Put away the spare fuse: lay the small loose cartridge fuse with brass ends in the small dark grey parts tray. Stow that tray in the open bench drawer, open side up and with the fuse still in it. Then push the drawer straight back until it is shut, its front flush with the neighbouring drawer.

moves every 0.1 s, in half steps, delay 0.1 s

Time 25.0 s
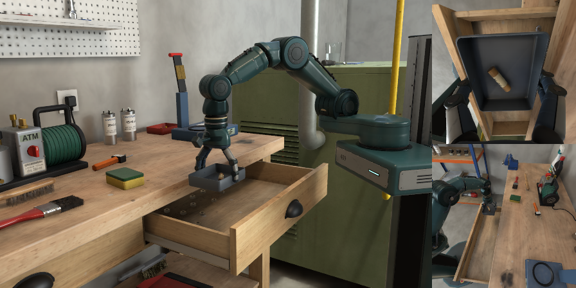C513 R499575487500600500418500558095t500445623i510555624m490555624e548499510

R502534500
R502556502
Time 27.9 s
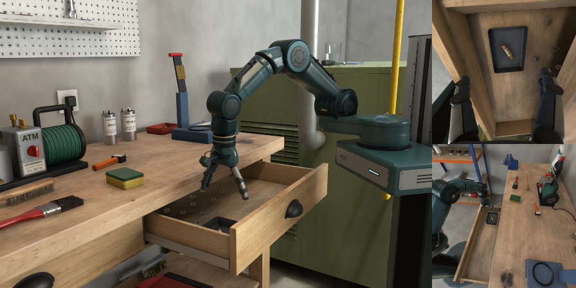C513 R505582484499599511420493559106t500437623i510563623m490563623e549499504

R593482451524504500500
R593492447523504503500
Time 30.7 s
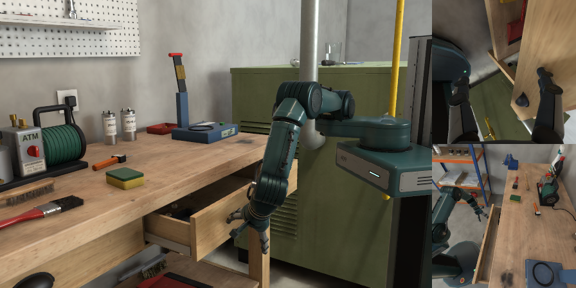C513 R518615482483576562431445548106t500436622i510558625m490563623e548526476

R428506554500496512500i500514494
R429504554500494514500
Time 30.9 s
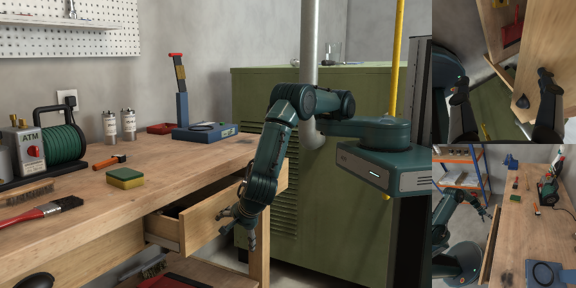C513 R509616489477575562433442547106t500436622i510559624m490563623e545527479

R433504551500494512500i500514494
R438504546500496510500
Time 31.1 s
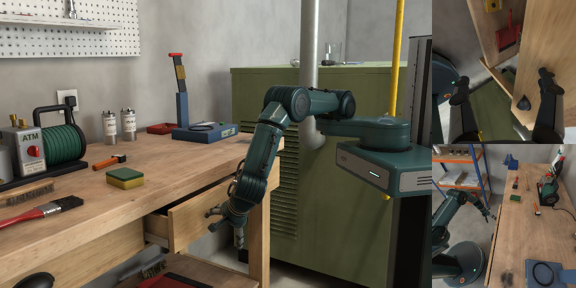C513 R501617494473574561435439545106t500436622i510561624m490563623e543529483

R446504541
R453502536
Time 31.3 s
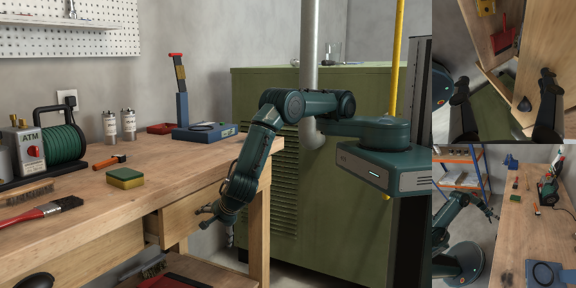C513 R494617499469573561437436544106t500436622i510564623m490563623e540531487

R464500528
R473500522
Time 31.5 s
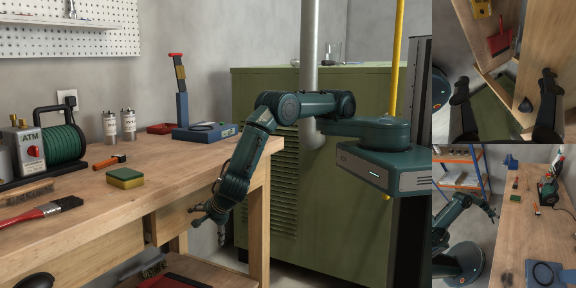C513 R489618502469573561437436544106t500436622i510566622m490563623e538533490

R482500517i500505497
R488500512i500496502
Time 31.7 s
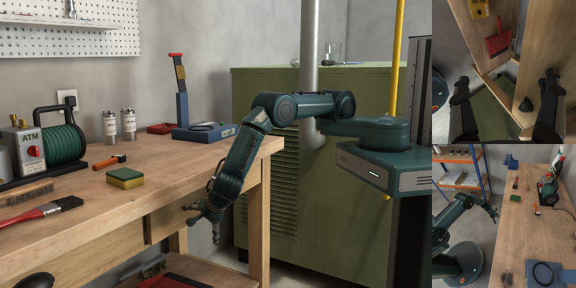C513 R486618505468573561437436544106t500436622i510571620m490563623e536534491

R489500510i500492504
R486502512i500491504
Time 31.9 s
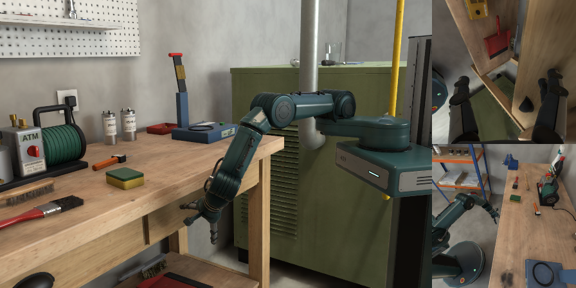C513 R485618505468572561438435544106t500436622i510571619m490563623e536534492

Ri500492503
Ri500495502
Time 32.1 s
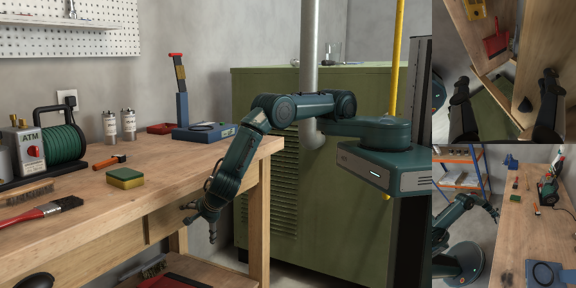C513 R485618505467572561438435543106t500436622i510567622m490563623e536535492

hold
Ri500501500
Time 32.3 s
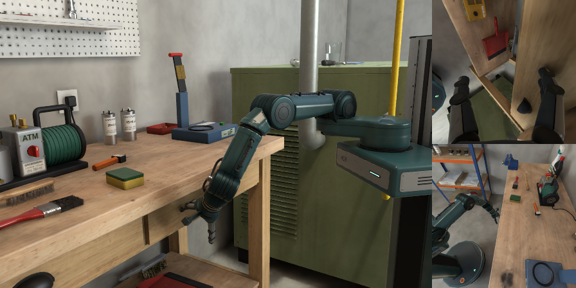C513 R484618506467572561438434543106t500436622i510560624m490563623e535535492

Ri500503499
Ri500505498
